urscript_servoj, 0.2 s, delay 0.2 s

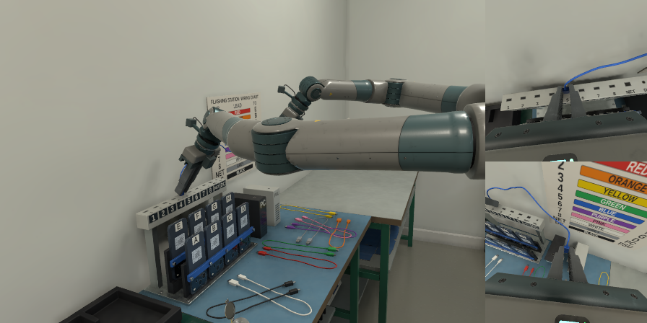R joints 98 47 -90 95 -110 63 -138, 793 -267 343, 63 13 -77, 20 -98 0, 12. L joints 87 11 -81 54 -122 68 -134, 921 89 260, 59 0 -81, 0 -100 0, 16. Torso joints 702. Base. Camera 221 917 566, 49 -85 -21, -87 -49 -5
servoj([1.7049, 0.8199, -1.5716, 1.6638, -1.9148, 1.1078, -2.4094]) # right
rq_move(231) # right
servoj([1.5135, 0.1945, -1.4181, 0.9357, -2.1357, 1.1896, -2.3447]) # left
rq_move(223) # left
set_torso([0.702])
set_base([0.000, 0.000, 0.0000])

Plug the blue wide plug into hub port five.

servoj([1.7061, 0.8192, -1.5711, 1.6622, -1.9131, 1.1088, -2.4109]) # right
rq_move(255) # right
servoj([1.5152, 0.1932, -1.4179, 0.9313, -2.1215, 1.1997, -2.3546]) # left
rq_move(255) # left
set_base([0.000, 0.000, -0.0003])
